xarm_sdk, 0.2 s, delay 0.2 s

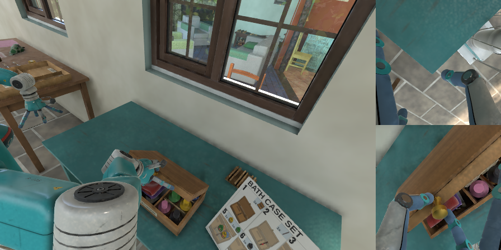R 419 -381 224, 61 -1 -79, -79 1 -61, 23, tips 0 -18 123, 96 0 109, 0 18 123, -96 0 108. L 326 337 159, 0 -13 -99, 0 -99 13, 84, tips 0 15 123, 94 0 111, 0 -83 118, -96 0 108. Base. Camera 109 -699 811, 67 42 -61, 59 -80 10
right.set_servo_cartesian([419.2, -381.5, 223.8, -142.2, -0.1, -90.5])
right.set_gripper_position(155)
right.move_thumb(0.0, -18.4, 122.9)
right.move_index(96.1, 0.0, 108.5)
right.move_middle(0.0, 17.9, 123.4)
right.move_ring(-96.5, 0.0, 108.3)
left.set_servo_cartesian([325.9, 336.8, 158.6, 172.5, 0.0, 0.0])
left.set_gripper_position(567)
left.move_thumb(0.0, 14.9, 122.9)
left.move_index(93.8, 0.0, 110.8)
left.move_middle(0.0, -82.7, 117.8)
left.move_ring(-96.3, 0.0, 108.5)
base.move(0.0, 0.0, 0.0)

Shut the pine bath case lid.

right.set_servo_cartesian([404.9, -380.2, 206.9, -139.0, 0.0, -90.5])
right.set_gripper_position(146)
right.move_thumb(0.0, -18.5, 122.9)
right.move_index(96.9, 0.0, 108.1)
right.move_middle(0.0, 17.0, 122.2)
right.move_ring(-96.5, 0.0, 108.5)
left.set_servo_cartesian([326.1, 336.9, 158.5, 172.5, 0.0, 0.0])
left.set_gripper_position(565)
left.move_thumb(0.0, 14.8, 122.9)
left.move_index(94.8, 0.0, 109.5)
left.move_middle(0.0, -82.7, 117.9)
left.move_ring(-96.2, 0.0, 108.1)
base.move(-0.1, 0.0, 0.0)
